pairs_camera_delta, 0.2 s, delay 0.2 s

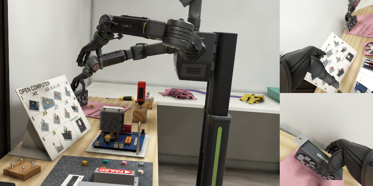R -374 -14 1889, -6 98 20, -94 -13 32, 58, tips 12 4 104, 18 75 105, 4 75 105, -10 75 102, -23 75 92. L -200 -115 1308, -7 98 20, 84 16 -52, 81, tips 13 10 103, 18 -89 104, 3 -90 105, -11 -90 102, -24 -88 86. Base. Camera 513, 6 -98 -20

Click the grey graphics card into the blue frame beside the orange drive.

R: position x=-2 y=+25 z=+6 rotation rx=+0.1 ry=-0.1 rz=+0.4 grip=-1 thumb thumb_x=+0 thumb_y=+0 thumb_z=+0 index index_x=+0 index_y=+0 index_z=+0 middle middle_x=+0 middle_y=+0 middle_z=+0 ring ring_x=+0 ring_y=+0 ring_z=+0 little little_x=-1 little_y=+1 little_z=-1 | L: position x=+0 y=+0 z=+0 rotation rx=+0.1 ry=+0.0 rz=+0.0 | base forward=+0 left=+0 turn_left=+0.0
